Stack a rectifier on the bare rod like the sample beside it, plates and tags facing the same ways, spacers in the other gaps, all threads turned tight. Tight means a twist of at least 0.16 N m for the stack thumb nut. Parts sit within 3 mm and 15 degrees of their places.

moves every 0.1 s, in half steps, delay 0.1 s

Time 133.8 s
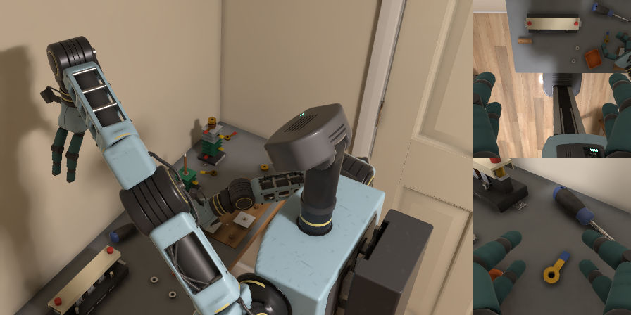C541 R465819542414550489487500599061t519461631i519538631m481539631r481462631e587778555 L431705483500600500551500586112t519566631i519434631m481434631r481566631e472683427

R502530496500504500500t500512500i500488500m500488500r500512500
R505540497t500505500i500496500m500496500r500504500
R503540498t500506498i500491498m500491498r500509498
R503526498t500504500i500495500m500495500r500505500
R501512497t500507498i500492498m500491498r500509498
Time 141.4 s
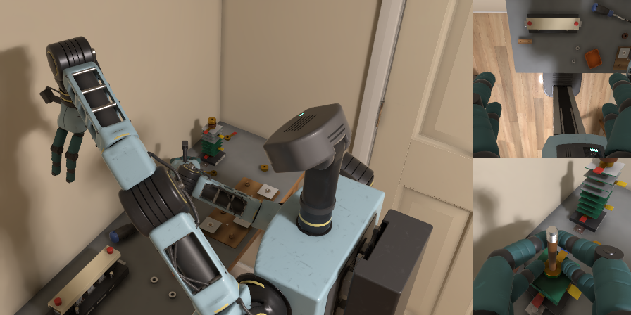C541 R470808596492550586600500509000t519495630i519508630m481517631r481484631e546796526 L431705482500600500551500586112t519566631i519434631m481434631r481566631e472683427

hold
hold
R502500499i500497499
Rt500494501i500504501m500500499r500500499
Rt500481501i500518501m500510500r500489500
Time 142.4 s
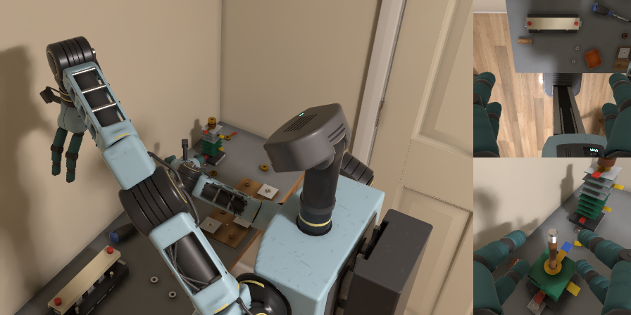C541 R470805594492550586600500509053t519465631i519535631m481534631r481466631e546796526 L431705483500600500551500586112t519566631i519434631m481434631r481566631e472683427

R560480431489464498500e594530485
R597522469482436495500e668526510
R623554504477416491500e723504531
R630564519478408488500e735466542
R624564520481408486500e721428550
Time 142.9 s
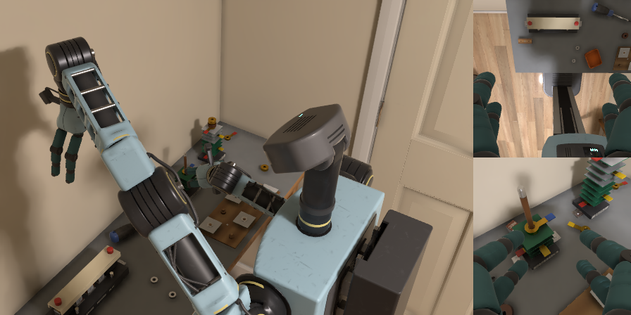C541 R486807585464560572589500546055t519464631i519536631m481535631r481464631e570801524 L431705482500600500551500586112t519566631i519434631m481434631r481566631e472683427

R612560517483414485500e691398555
R590544512487432487500
R564530510492450491500
R535516506495472496500
R516506502
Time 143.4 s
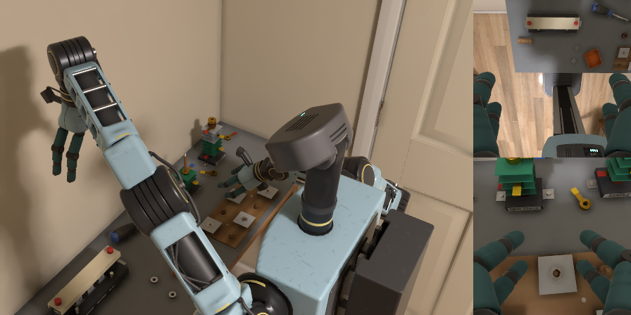C541 R506818588440570538553500585055t519464631i519536631m481535631r481464631e608783534 L431705483500600500551500586112t519566631i519434631m481434631r481566631e472683427

hold
hold
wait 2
R502514499500498500500
R503528501
R503536498500496500500
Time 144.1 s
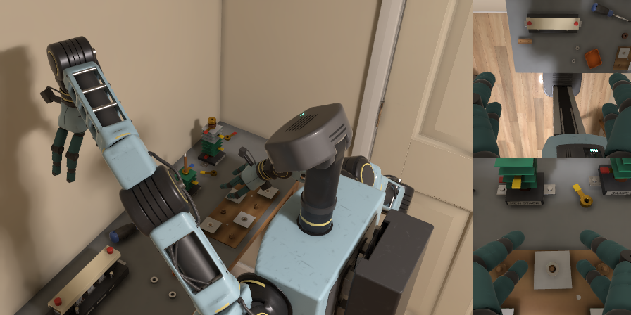C541 R507819588439570536550500586055t519464631i519536631m481535631r481464631e610780535 L431705483500600500551500586112t519566631i519434631m481434631r481566631e472683427

R503534498
R502522496
hold
hold
hold
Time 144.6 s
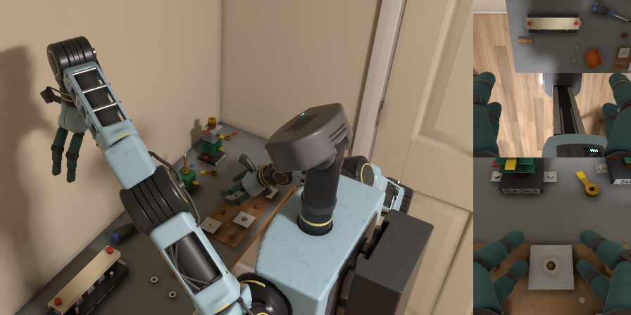C541 R507825588438571534549500587055t519464631i519536631m481535631r481464631e610781534 L431705483500600500551500586112t519566631i519434631m481434631r481566631e472683427

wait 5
Rm500496500r500504500
hold
hold
Rr500503500
Rr500504500
Rr500505500
Rr500505500
Rr500506500
hold
Rm500498501
Rm500497501
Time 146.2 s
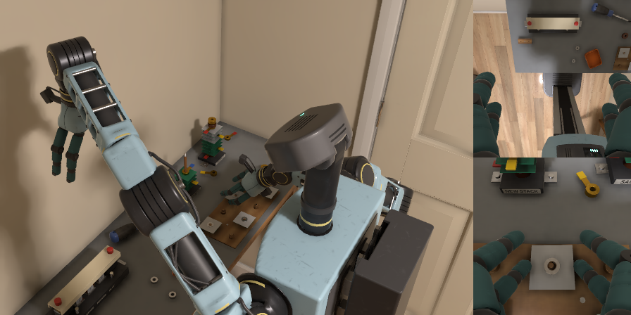C541 R507825588438571534549501587055t519464631i519536631m481532631r481468632e610781534 L431705483500600500551500586112t519566631i519434631m481434631r481566631e472683427

R500498500r500506499
Rm500496500r500505499
Rm500495499r500506499
Rm500494499r500507499
Rm500495499r500508499
R501498497
hold
Rm500496499
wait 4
R501488497
R501474497502500499500
R496452498e502488518
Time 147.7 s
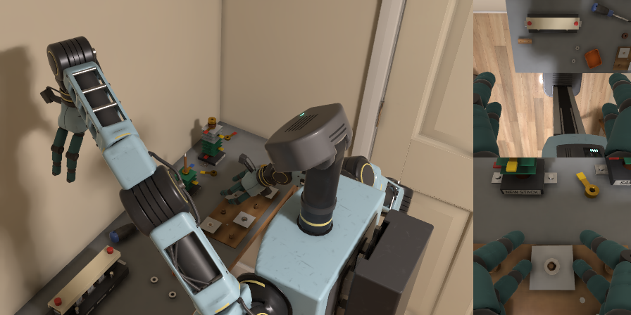C541 R507824588438570534549500587055t519464631i519536631m481530631r481471631e610781534 L431705483500600500551500586112t519566631i519434631m481434631r481566631e472683427

R486432500m500501500r500497500e494484528
R460404505e474484551
R450402507e458486557
R462432504m500501500
hold
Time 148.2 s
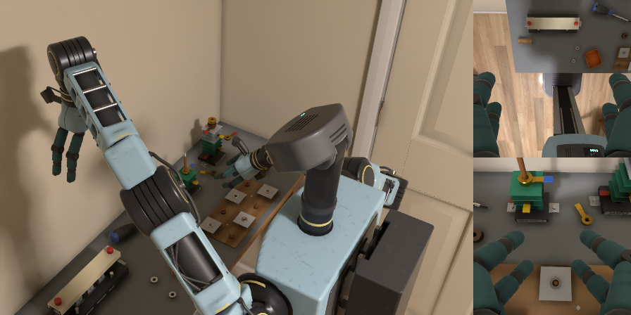C541 R501808589439571535549500587055t519464631i519536631m481530631r481471631e607779541 L431705483500600500551500586112t519566631i519434631m481434631r481566631e472683427

hold
hold
hold
R500500500500502500500
hold
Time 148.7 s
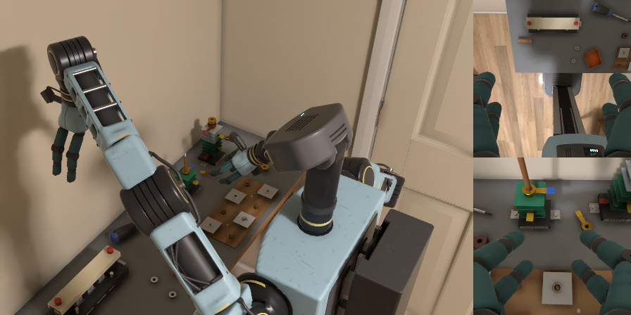C541 R500806589438571535549500587055t519464631i519536631m481530631r481470631e605778544 L431705483500600500551500586112t519566631i519434631m481434631r481566631e472683427

hold
R502498496
hold
hold
hold
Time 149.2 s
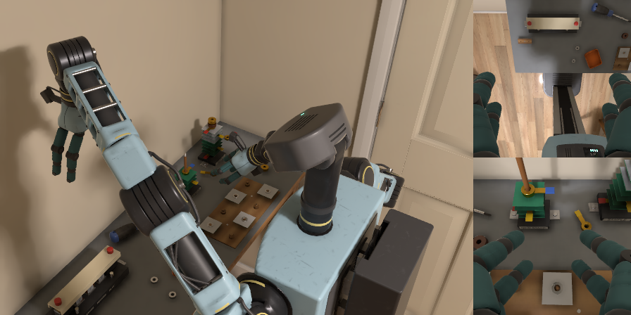C541 R500806589439571535550500587055t519464631i519536631m481530631r481470631e605778544 L431705483500600500551500586112t519566631i519434631m481434631r481566631e472683427

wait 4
R508510497m500506500r500494500
R516524494
R527542494
R535554491500498500500
R535554491
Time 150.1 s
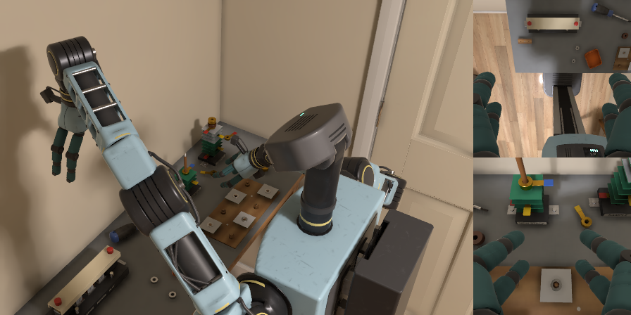C541 R502810589439571535550500587055t519464631i519536631m481535631r481465631e607779541 L431705483500600500551500586112t519566631i519434631m481434631r481566631e472683427

R529544493
R517524496
hold
hold
hold
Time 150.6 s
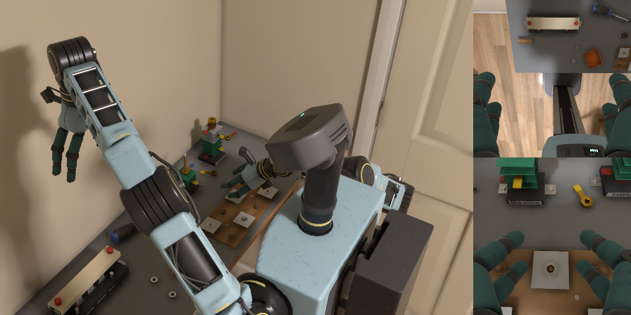C541 R507818588438571535549500587055t519464631i519536631m481535631r481465631e610780536 L431705483500600500551500586112t519566631i519434631m481434631r481566631e472683427

R501498497
R501500497
R499512496501504502500
R499526496501506502500
R499536496500506500500
R501536497
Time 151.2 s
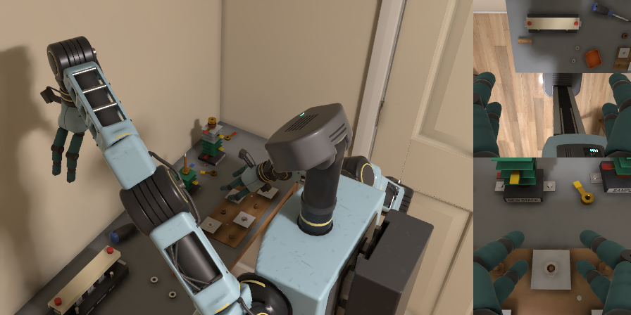C541 R507821588439571536551500586055t519464631i519536631m481535631r481465631e610781535 L431705483500600500551500586112t519566631i519434631m481434631r481566631e472683427

R502524496500502500500
R502512496
Re501496504
hold
hold
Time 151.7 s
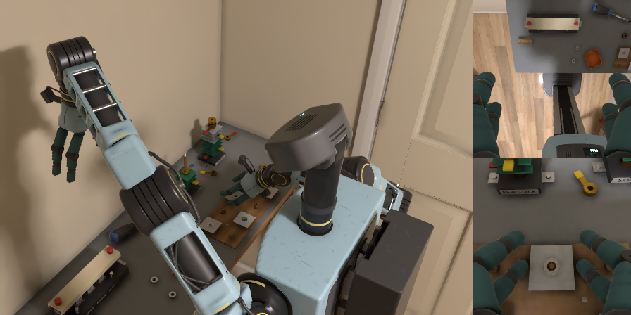C541 R507826588439571537552500586055t519464631i519536631m481535631r481465631e609783533 L431705483500600500551500586112t519566631i519434631m481434631r481566631e472683427

hold
hold
hold
R502496499
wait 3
Rm500496500r500504500
hold
hold
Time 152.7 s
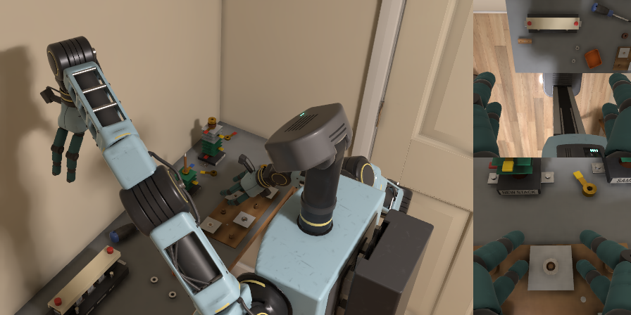C541 R507825588439571537552500586055t519464631i519536631m481535631r481465631e609782534 L431705483500600500551500586112t519566631i519434631m481434631r481566631e472683427

hold
Rr500502500
Rr500504500
Rr500505500
Rr500505500
Rm500498500r500506500
Rm500497500
Rm500496500
Rr500505499
Rm500495500r500503499
R499498498r500502499
R501488497r500502499
R499476498
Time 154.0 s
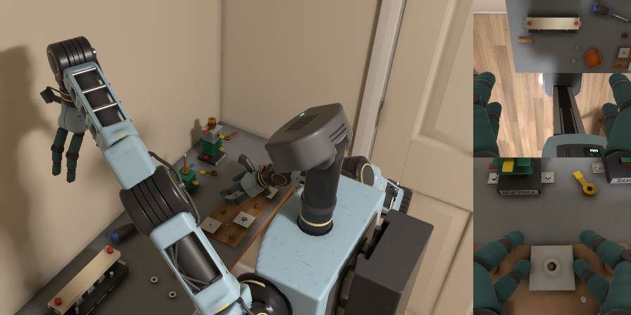C541 R507825588439571537552500585055t519464631i519536631m481531631r481468631e609782534 L431705483500600500551500586112t519566631i519434631m481434631r481566631e472683427

R496454498
R487430499
R462402504
R436380509e448484573
R413366515e422476593
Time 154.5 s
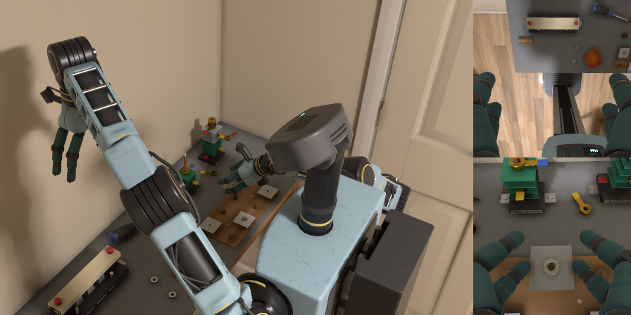C541 R503812588439571537552500585055t519464631i519536631m481530631r481467631e608781537 L431705483500600500551500586112t519566631i519434631m481434631r481566631e472683427

R406362517e405466599
R397364518
R394378518
R395434520
R404496518501498502500
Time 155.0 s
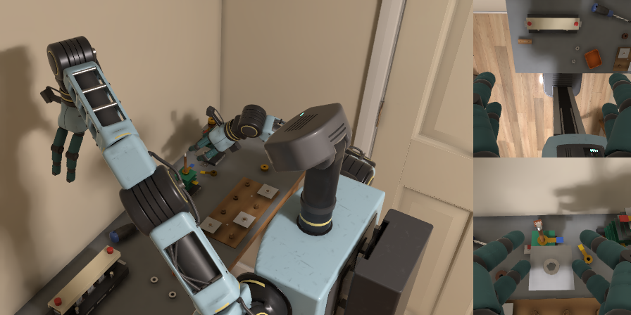C541 R482785593440571537552500585055t519464631i519536631m481530631r481467631e587775557 L431705483500600500551500586112t519566631i519434631m481434631r481566631e472683427

R426534516
R450536512
R474522505
hold
R498504497
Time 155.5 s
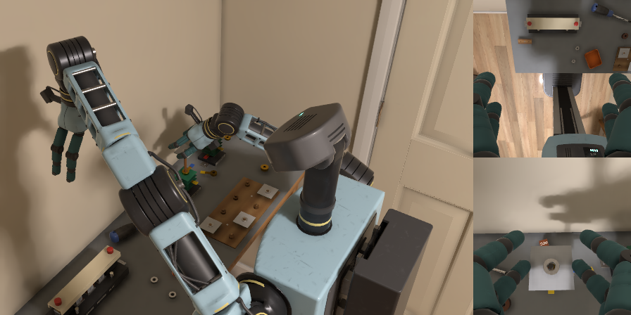C541 R469789596440571537552500586055t519464631i519536631m481530631r481467631e572776558 L431705483500600500551500586112t519566631i519434631m481434631r481566631e472683427

hold
hold
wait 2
R501500497
R499504498
R500506500
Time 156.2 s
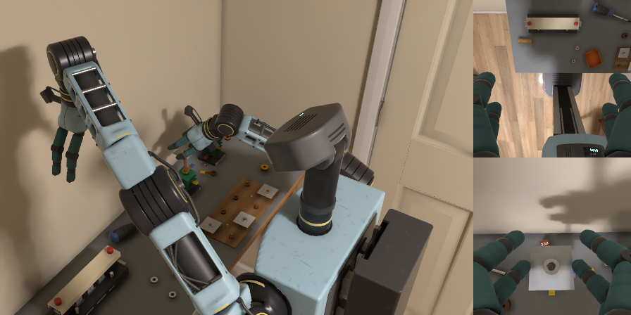C541 R469789596439571537552500586055t519464631i519536631m481530631r481467631e572777558 L431705483500600500551500586112t519566631i519434631m481434631r481566631e472683427

R502506499
R501504497
hold
R501500497
hold
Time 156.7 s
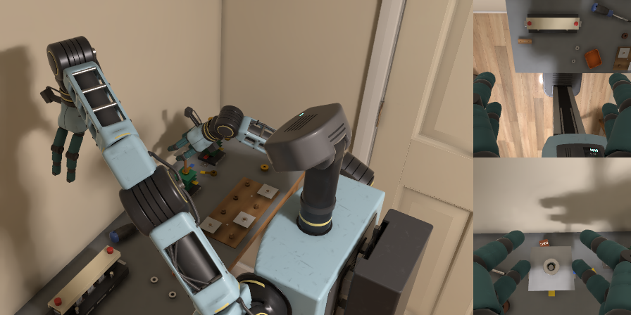C541 R468791596439571537552500586055t519464631i519536631m481530631r481467631e572777558 L431705483500600500551500586112t519566631i519434631m481434631r481566631e472683427

hold
R501500497
R502502496
R502508496
R501512497
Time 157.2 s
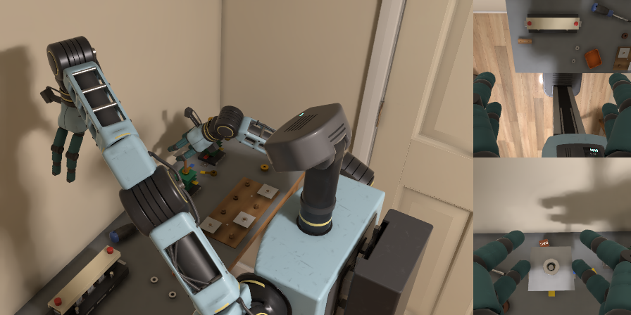C541 R469791596439571537552500586055t519464631i519536631m481530631r481467631e572777557 L431705483500600500551500586112t519566631i519434631m481434631r481566631e472683427

R501520497
R501528497
R501538497
R501544497
R501548497
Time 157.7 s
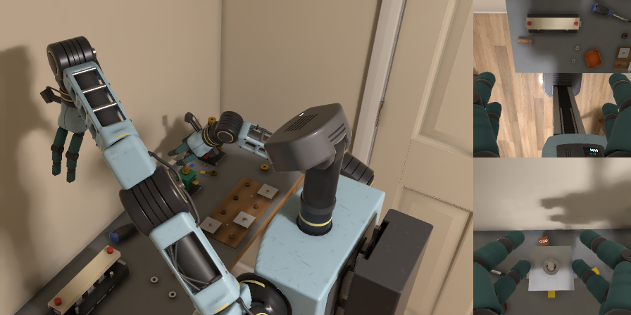C541 R469797596439571537552500586055t519464631i519536631m481530631r481467631e573779556 L431705483500600500551500586112t519566631i519434631m481434631r481566631e472683427

R502548496
R502540496
R501526497
R501514497
R501504497
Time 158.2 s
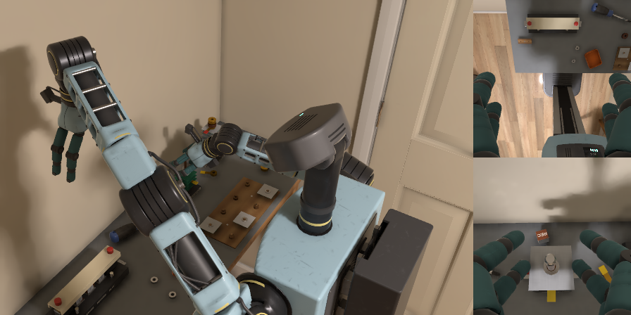C541 R469806596439571537551500586055t519464631i519536631m481530631r481467631e574782554 L431705483500600500551500586112t519566631i519434631m481434631r481566631e472683427

hold
hold
R501498497m500501500r500501500
R501500497
Rt500499500i500501500r500499500
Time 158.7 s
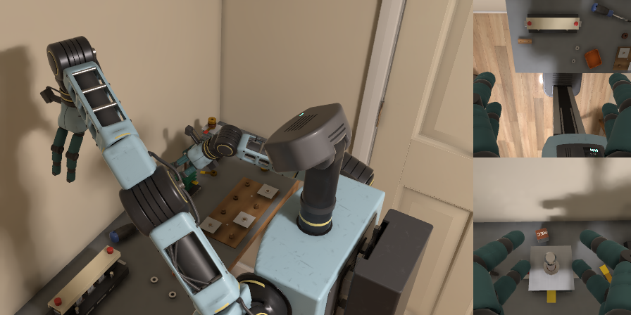C541 R469807596439571537552500586055t519464631i519536631m481531631r481467631e574782553 L431705483500600500551500586112t519566631i519434631m481434631r481566631e472683427

R502496496t500496500i500504500m500502500r500497500
R508480494t500497500i500503500m500503500r500496500
R520462487m500507500r500495500e519486511
R547446466
R571442441500496500500
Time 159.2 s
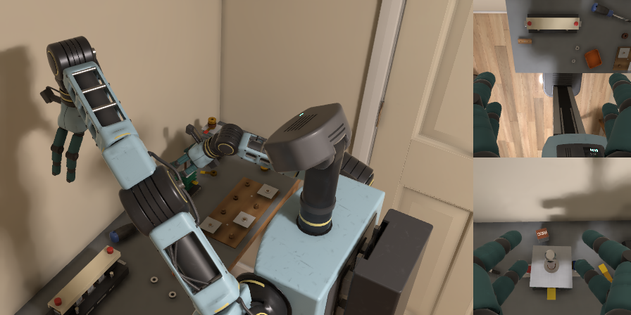C541 R470805596439570537552500586061t519461631i519539631m481534632r481464631e575781554 L431705483500600500551500586112t519566631i519434631m481434631r481566631e472683427

R553466402502480503500
R513498371503464508500
R475526351505452511500e526514478
R457538346503446512500e509518477
R453542344502444513500e498522479
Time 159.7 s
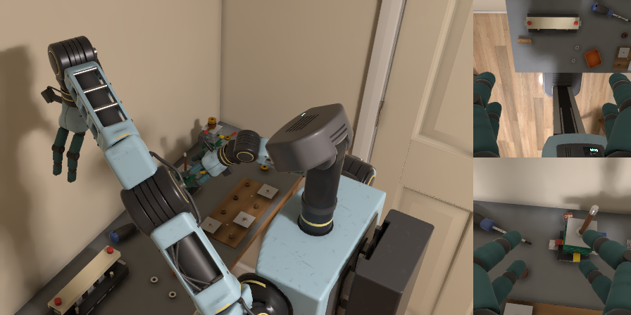C541 R476799575431567528537500593061t519461631i519539631m481538631r481462631e588780552 L431705483500600500551500586112t519566631i519434631m481434631r481566631e472683427

R453544344500444514500e488524479
R453544344500444514500e478528481
R452542345500444514500e469526482
R452544345498444516500e458526485
R451542348497444514500
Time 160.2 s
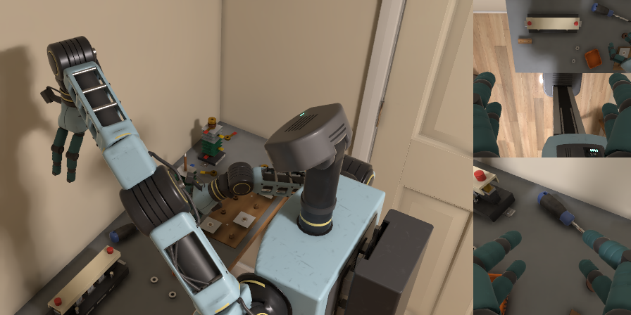C541 R466809542420560498497500600061t519461631i519539631m481538631r481462631e586785548 L431705483500600500551500586112t519566631i519434631m481434631r481566631e472683427

R455542354497446514500
R458538365496450512500
R467532390495460511500
R476522417496470508500
R487512451498482504500
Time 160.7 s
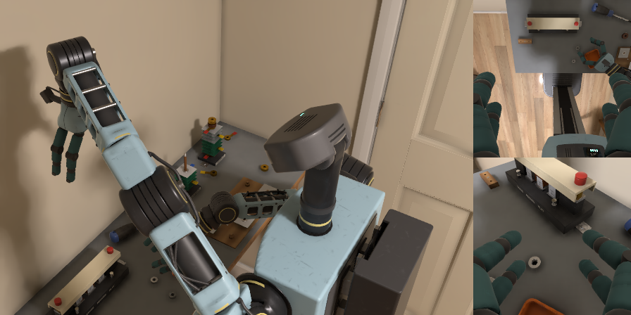C541 R456817512421552467461500592061t519461631i519539631m481538631r481462631e574790545 L431705483500600500551500586112t519566631i519434631m481434631r481566631e472683427

hold
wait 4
R501500497
hold
hold
R503516498t500512500i500488500m500489500r500512500
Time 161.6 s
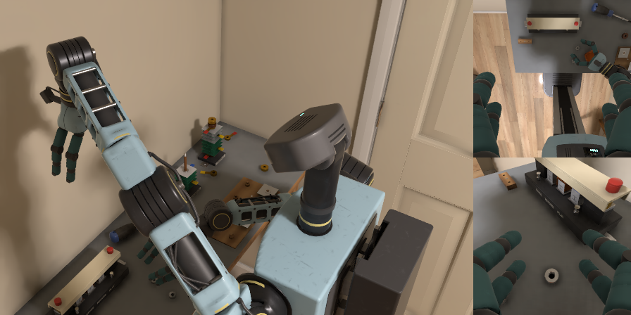C541 R454819506423550460454500589061t519461631i519539631m481538631r481462631e571790544 L431705482500600500551500586112t519566631i519434631m481434631r481566631e472683427

R504532499m500488500
R504544499t500512500i500488500m500488500r500512500
R502540499t500502500i500497500m500497499r500503500
R502528499t500507498i500489497m500488497r500511497
Rt500502500i500496499m500496499r500503499
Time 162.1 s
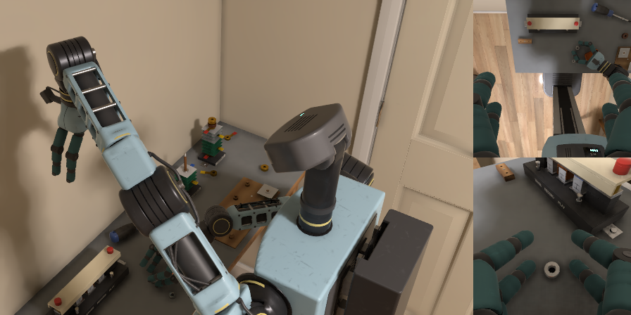C541 R454825506423550460454500589037t519474631i519527631m481527631r481474631e571791543 L431705483500600500551500586112t519566631i519434631m481434631r481566631e472683427

Rt500508498i500488497m500487497r500512497
Rt500513496i500481494m500479493r500519494
Rt500516495i500477491m500475490r500523491
Rt500509497i500487495m500485494r500514495
Rt500498502i500503502m500495499r500505499
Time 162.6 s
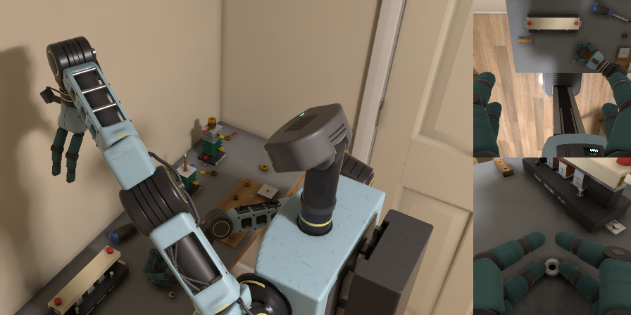C541 R454827506423550460454500589002t519489627i519507625m481515628r481486628e571791543 L431705482500600500551500586112t519566631i519434631m481434631r481566631e472683427

Rt500491504i500513506m500501501r500498501
Rt500493503i500511505m500499501r500500501
hold
Ri500502500
R501502497
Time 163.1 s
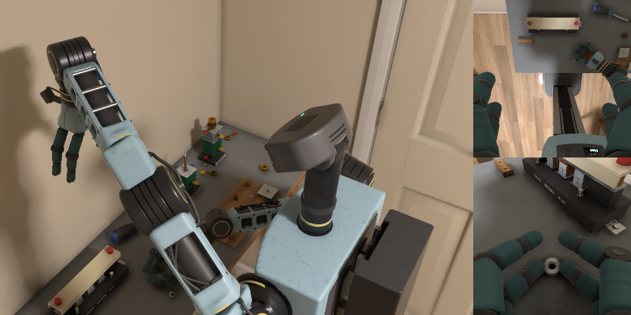C541 R454827506423550460454500589015t519483630i519515629m481515630r481484630e571791543 L431705482500600500551500586112t519566631i519434631m481434631r481566631e472683427

hold
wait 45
R501488497
R503474501
R504450514500504500500t500502500i500498500m500497499r500503499
R512434533500510500500
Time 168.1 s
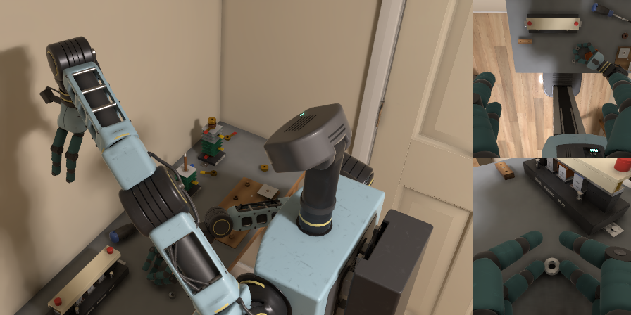C541 R455825506423550461454500589015t519483630i519515629m481516630r481484630e572791543 L430705483500600500551500586112t519566631i519434631m481434631r481566631e472683427

R522428572498524501500r500504499
R532432609498536501500t500502500i500499500m500496499r500504499
R537438634500544500500i500499500
R539440645501548502500r500504499
R538442648501550502500m500496499e554470517
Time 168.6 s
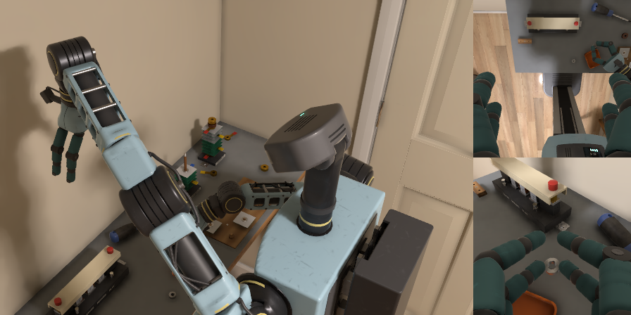C541 R460810526417550478474501597010t519486630i519513629m481515630r481484630e580787547 L431705483500600500551500586112t519566631i519434631m481434631r481566631e472683427

R540440649501550502500e547472512
R540440649500550500500e538474510
R540442649500550500500e528480506
R540442649502552499500e518486505
R538442648503552501500e509490506
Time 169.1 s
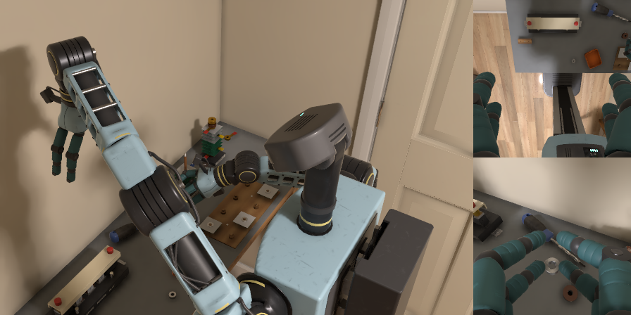C541 R468798559414550508510501599010t519486630i519512629m481515630r481484630e591781550 L431705483500600500551500586112t519566631i519434631m481434631r481566631e472683427

R538442643503550501500
R536446633501544502500
R529456608500536500500
R522468579500528500500
R514482546502518499500
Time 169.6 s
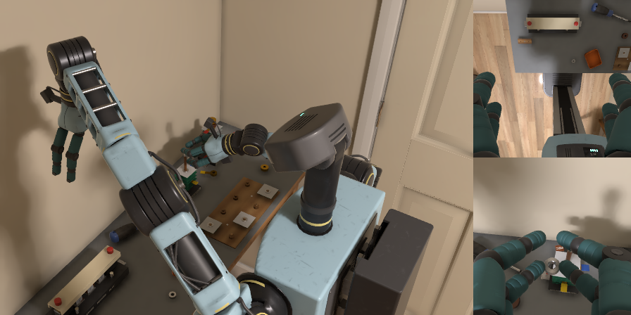C541 R475787588421550535541501591010t519486630i519512629m481515630r481484630e592778552 L431705483500600500551500586112t519566631i519434631m481434631r481566631e472683427

hold
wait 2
R501498497
hold
hold
R485500503
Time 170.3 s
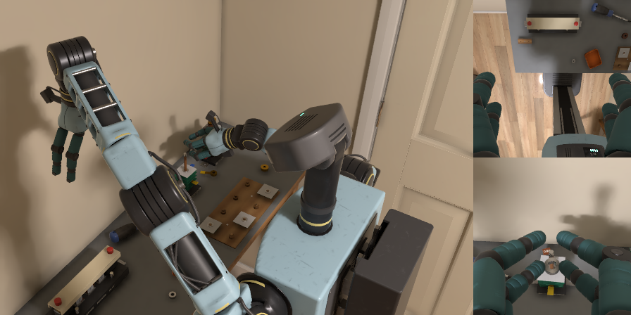C541 R476785592423550540546500589010t519486630i519512629m481515630r481484630e590778553 L431705483500600500551500586112t519566631i519434631m481434631r481566631e472683427

R471500510
R464504514
R468506514
R481510508
R491510501
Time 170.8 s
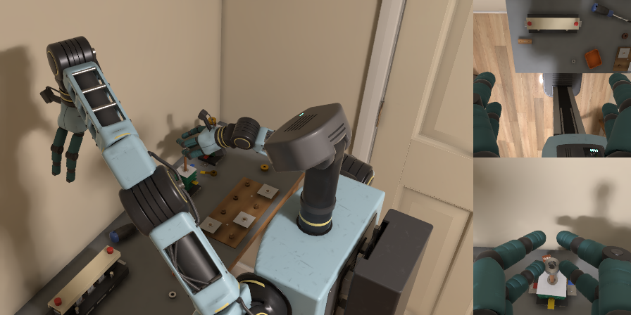C541 R470787595423550540546500589010t519486630i519512629m481515630r481484630e585779554 L431705483500600500551500586112t519566631i519434631m481434631r481566631e472683427

R498510497
R501508497
R501510497
R502514499
R501520497
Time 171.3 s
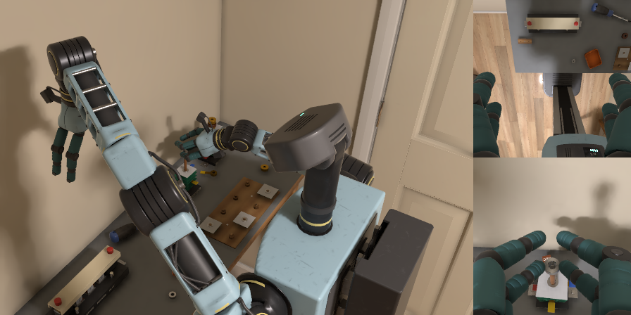C541 R470789595423550540546500589010t519486630i519512629m481515630r481484630e584780553 L431705483500600500551500586112t519566631i519434631m481434631r481566631e472683427

R501528497
R502538496e504508492
R501548497e503510491
R501554497
R501554497
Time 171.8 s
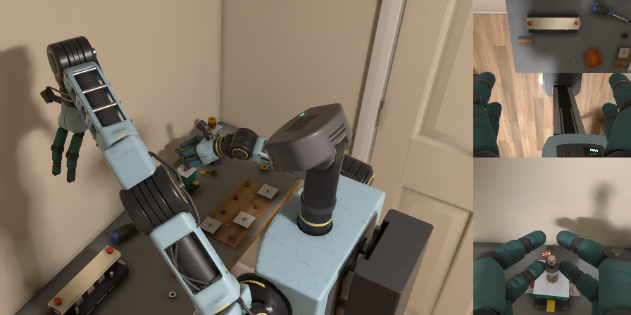C541 R470797595423550540546500589010t519486630i519512629m481515630r481484630e584782551 L431705483500600500551500586112t519566631i519434631m481434631r481566631e472683427

R501542497
R501528497
R501514497
hold
hold
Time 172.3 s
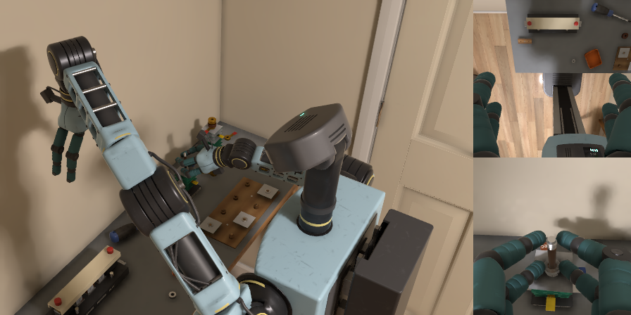C541 R470805595423550540546500589010t519486630i519512629m481515630r481484630e584784549 L431705483500600500551500586112t519566631i519434631m481434631r481566631e472683427

hold
hold
R501498497
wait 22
R501500497
Rt500495501i500505501m500501500r500499500
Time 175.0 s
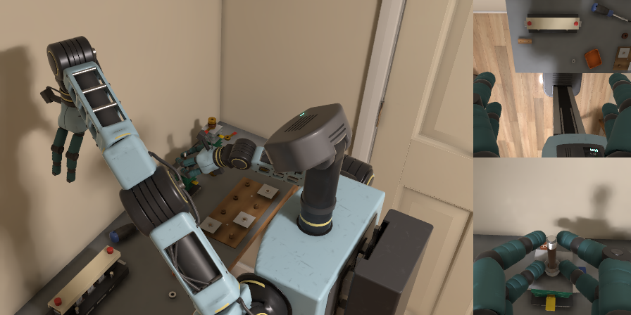C541 R470805595423550540546500589010t519486630i519512629m481515630r481484630e584785549 L431705483500600500551500586112t519566631i519434631m481434631r481566631e472683427

Rt500486501i500514502m500511501r500489501
R501496497t500480501i500521502m500519501r500482501
R506482494t500484501i500519502m500518501r500483501
R517466489t500491500
R545450474i500506500r500494500
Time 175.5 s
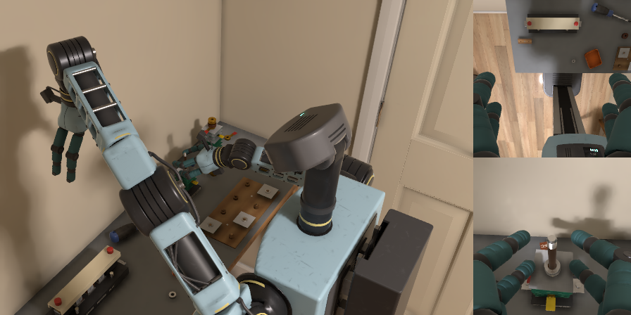C541 R470804595423550540546500589046t519468631i519530631m481530631r481470631e585784549 L431705483500600500551500586112t519566631i519434631m481434631r481566631e472683427

R571446455
R575476426497502492500e575482479
R563518400493502486500e554500466
R543556385488504479500e529520457
R531578381487504477500e511534452
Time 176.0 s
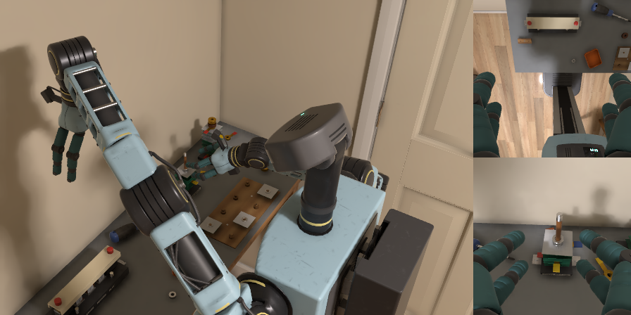C541 R482798584425553540547500588055t519465631i519536631m481535631r481465631e597781546 L431705483500600500551500586112t519566631i519434631m481434631r481566631e472683427

R521584385486506476500e499538452
R520580393487506477500e493536454
R514562413491504482500
R511544437492502488500
R507524464496500493500
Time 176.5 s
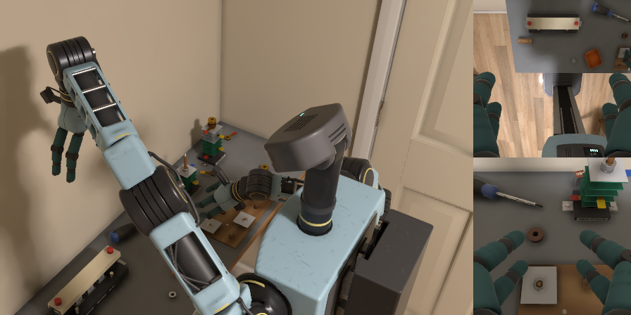C541 R488815561437568537550500586055t519465631i519536631m481535631r481465631e598789535 L431705483500600500551500586112t519566631i519434631m481434631r481566631e472683427

R503510483
R501502494499500498500
hold
hold
R502512499
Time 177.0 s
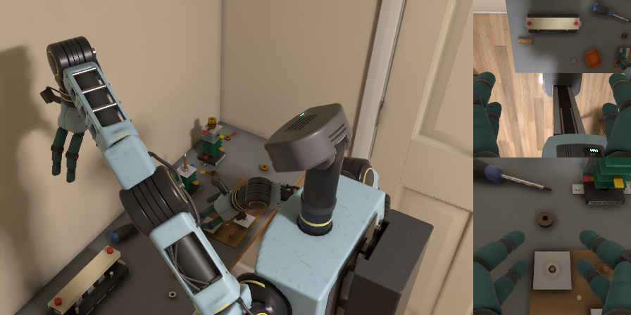C541 R489819557439571536550500586055t519465631i519536631m481535631r481465631e598790533 L431705483500600500551500586112t519566631i519434631m481434631r481566631e472683427

R502526499
R503536498
R503534498
R503524498
hold
